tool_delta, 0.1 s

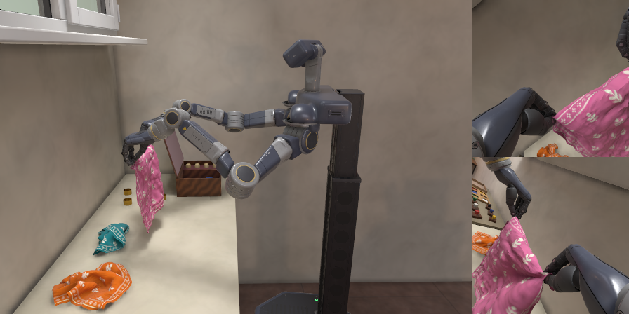R -369 393 1449, -32 90 -29, -67 -43 -61, 0, tips 14 41 125, 22 51 126, 6 51 126, -13 47 122, -28 49 109. L -364 385 1220, -32 95 9, 94 32 -10, 0, tips 14 -46 123, 21 -52 126, 4 -47 125, -12 -47 122, -28 -49 109. Base. Camera 1542, 0 29 96, 100 0 0

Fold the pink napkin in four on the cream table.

R494507510502496507500t506542475i497475487m499487493r500500500l500501500 L495492513502494498500t506465479i497525488m501509494r500499500l500500500 B500500500
